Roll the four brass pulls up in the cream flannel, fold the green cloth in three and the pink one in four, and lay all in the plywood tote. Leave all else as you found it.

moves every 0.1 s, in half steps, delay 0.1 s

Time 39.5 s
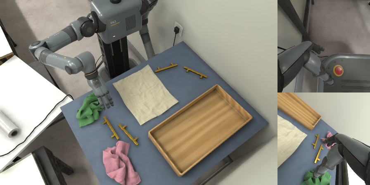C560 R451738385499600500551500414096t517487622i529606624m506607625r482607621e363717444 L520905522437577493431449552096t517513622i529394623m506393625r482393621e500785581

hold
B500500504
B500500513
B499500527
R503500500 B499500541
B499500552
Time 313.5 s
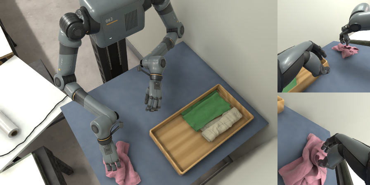C560 R464766310502600494527494404037t516520623i526573625m506574625r485574621e399730405 L508745375471588462479533592035t517479623i526427625m506427625r485427621e552733496

hold
hold
R500506500
R501512501
R501518501
R500522503
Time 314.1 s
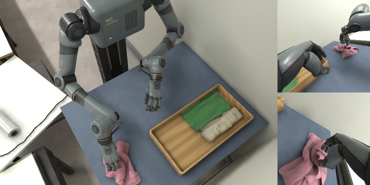C560 R465768311502600494527494404037t516520623i526573625m506574625r485574621e400731406 L508745375471588462479533592035t517479623i526427625m506427625r485427621e552733496

R500524503
R500520503
R503516503
R501512501
hold
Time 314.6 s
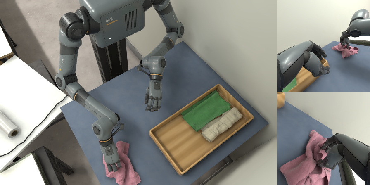C560 R465773311502600494527494404037t516520623i526573625m506574625r485574621e401731407 L508745375471588462479533592035t517479623i526427625m506427625r485427621e552733496

hold
hold
R501502501
R501506501
R500508500
R500508500
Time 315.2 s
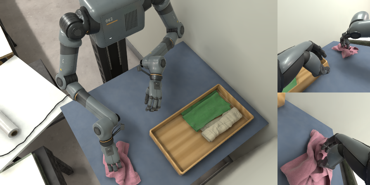C560 R465775311502600494527493404037t516520623i526573625m506574625r485574621e401732407 L508745375471588462479533592035t517479623i526427625m506427625r485427621e552733496

R500510500
R499510501
R499508501
R500508500
R500510500
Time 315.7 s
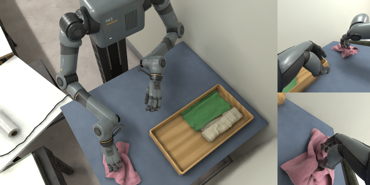C560 R465777311502600494526494404037t516520623i526573625m506574625r485574621e401732408 L508745375471588462479533592035t517479623i526427625m506427625r485427621e552733496

R500508500
R500508500
R500510500t501499500
R500508500
R500500500
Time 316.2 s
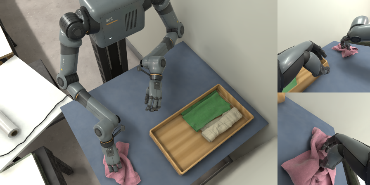C560 R465779311502600494527493404037t517520623i526573625m506574625r485574621e402732408 L508745375471588462479533592035t517479623i526427625m506427625r485427621e552733496

hold
hold
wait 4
Rt500499501
R500502500t500501501i500498500m500498500r500498500
R499504501t500505499i500497499m500498499r501494500
